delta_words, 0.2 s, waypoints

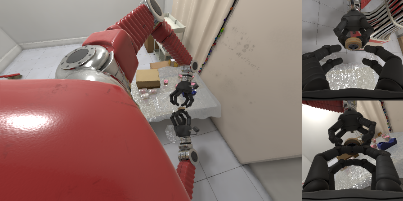R 165 519 305, -5 -16 99, 85 51 12, 0, tips 18 -9 130, 18 8 130, -18 6 129, -18 -6 129. L 170 508 329, -21 64 -74, -89 -44 -12, 50, tips 18 33 132, 18 -33 132, -18 -32 132, -18 32 132. Camera 697, 0 81 59, 100 0 0

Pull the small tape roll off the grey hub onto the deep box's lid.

R right 0 close 1t500508495i500486492m500488492r500512492 L left 3 down 6 near 8t500500500i500500500m500500500r500500500
